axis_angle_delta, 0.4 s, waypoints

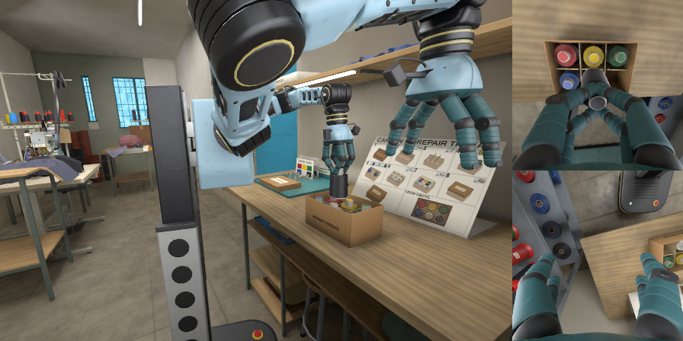R 335 -442 295, 0 0 -100, 0 100 0, 112, tips 19 -66 131, 19 66 131, -19 66 131, -19 -66 131. L 378 -103 201, 2 -10 -99, 25 -96 10, 0, tips 19 3 130, 19 -6 131, -19 -5 131, -19 5 131. Base. Camera -2 -739 354, 19 96 -20, 98 -20 -5

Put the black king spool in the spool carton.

right position: 0.0 0.0 0.0; rotation: 0.61 -0.78 0.13 0.1
left position: -0.2 -6.9 -0.1; rotation: -0.69 -0.67 -0.28 1.2; thumb: 0.0 -2.4 -1.6; index: 0.0 3.5 -2.7; middle: 0.0 3.6 -2.8; ring: 0.0 -3.6 -2.9
base: 0.0 0.0 0.0
